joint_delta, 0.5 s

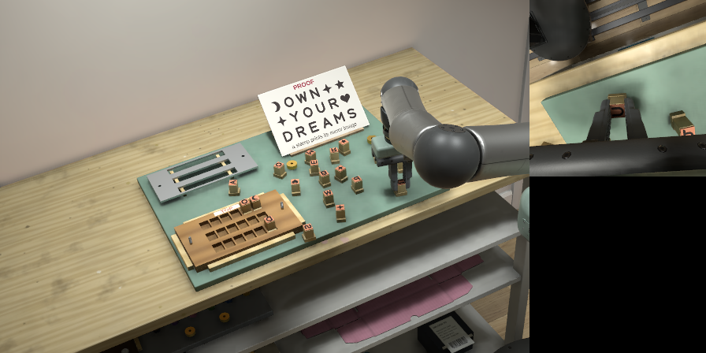R joints -12 70 -84 132 78 72 -12, 278 -285 46, 0 0 -100, 97 -25 0, 17. Torso joints 513. Base. Camera 970 829 1107, -26 -75 -61, -91 41 -12

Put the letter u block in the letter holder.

R480477460449443529512483 B500500500
